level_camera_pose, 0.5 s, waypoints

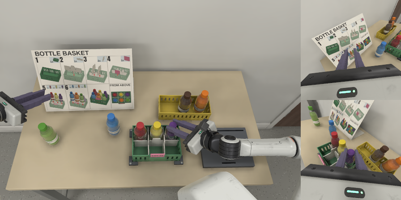R 114 859 405, -60 57 56, 68 0 73, 29. L -380 763 478, 50 51 70, 82 0 -58, 22. Base. Camera 1812, 2 85 52, 100 -3 0
R529715351440557556568500573029 L405691370550551570582500442022 B500500500

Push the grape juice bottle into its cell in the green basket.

R529715352440557556568500573019 L405691369
